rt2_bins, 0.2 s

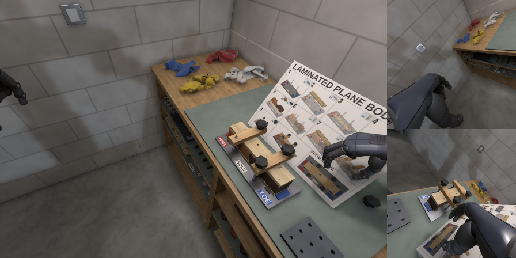R 378 -403 160, 0 0 -100, 60 80 0, 52, tips 15 14 125, 23 80 125, 6 80 125, -10 40 66, -21 39 59. L 402 382 342, 0 0 -100, -100 0 0, 44, tips 15 -6 124, 15 -87 125, 6 -44 74, -10 -40 66, -21 -39 59. Base. Head 0 46. Camera 113 0 591, 69 0 -72, 0 -100 0

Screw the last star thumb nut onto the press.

0 101 104 123 127 127 153 118 128 128 128 128 128 128 128 128 128 128 128 128 128 128 128 128 128 128 128 128 128 137 128 128 128 128 128 128 128 128 128 128 128 128 128 128 128 128 128 128 128 128
